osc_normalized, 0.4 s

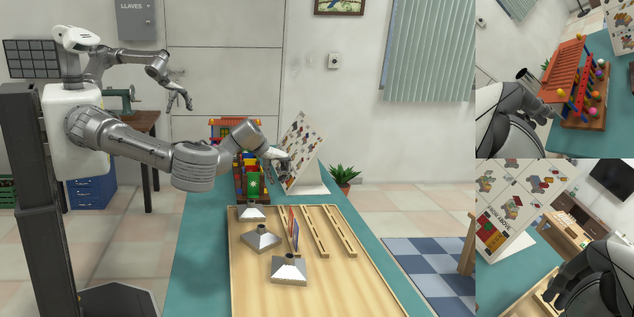R 657 -339 143, 11 0 -99, 99 -8 11, 19, tips 16 33 134, 26 68 136, 7 68 136, -11 43 71. L 512 332 266, 0 0 -100, -97 -26 0, 104, tips 9 10 133, 25 -112 135, 6 -113 135, -11 -113 131. Base. Camera 37 -1272 649, 42 84 -36, 90 -44 1

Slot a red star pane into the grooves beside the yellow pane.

[-0.144, -0.558, -0.029, 0.000, -0.002, -0.355, 0.63, 0.000, 0.000, 0.000, 0.000, 0.000, 0.000, 0.000, 0.000, 0.000, 0.000, 0.000, 0.000, 0.000, -0.002, 0.001, 0.000, 0.000, 0.000, -1.00, 0.000, 0.000, 0.000, 0.000, 0.000, 0.000, 0.000, 0.000, 0.000, 0.000, 0.000, 0.000, 0.000, 0.000, 0.000]
